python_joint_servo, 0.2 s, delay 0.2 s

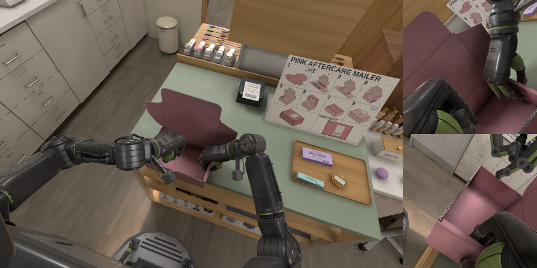R joints 40 32 -36 90 81 -89 -53, 452 -136 890, -8 1 -100, -1 100 1, 5, tips 15 38 123, 21 57 125, 5 57 124, -13 58 120, -27 56 109. L joints 51 17 -63 124 20 -98 56, 422 -24 987, 15 -5 -99, -93 34 -16, 0, tips 22 -43 81, 17 -48 123, 6 -43 75, -10 -41 66, -22 -39 60. Torso joints 455. Base. Camera 146 -167 1580, 54 13 -83, 32 -95 5
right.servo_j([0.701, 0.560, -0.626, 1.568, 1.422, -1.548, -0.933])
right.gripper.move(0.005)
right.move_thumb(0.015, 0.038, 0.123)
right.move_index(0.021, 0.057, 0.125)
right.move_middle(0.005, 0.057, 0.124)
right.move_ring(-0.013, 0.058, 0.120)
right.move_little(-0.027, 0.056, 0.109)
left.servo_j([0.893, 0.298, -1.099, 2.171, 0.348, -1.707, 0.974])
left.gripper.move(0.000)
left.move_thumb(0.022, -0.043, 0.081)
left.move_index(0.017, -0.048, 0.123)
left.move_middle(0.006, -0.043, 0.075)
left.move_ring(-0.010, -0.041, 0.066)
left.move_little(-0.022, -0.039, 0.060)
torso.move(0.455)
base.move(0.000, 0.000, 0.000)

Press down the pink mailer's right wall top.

right.servo_j([0.695, 0.561, -0.629, 1.561, 1.417, -1.547, -0.939])
right.gripper.move(0.000)
right.move_thumb(0.014, 0.049, 0.119)
right.move_index(0.021, 0.049, 0.122)
right.move_middle(0.005, 0.052, 0.121)
right.move_ring(-0.012, 0.057, 0.121)
right.move_little(-0.028, 0.055, 0.108)
left.servo_j([0.856, 0.046, -1.353, 2.024, -0.069, -1.780, 1.209])
left.move_thumb(0.021, -0.044, 0.080)
left.move_index(0.017, -0.046, 0.124)
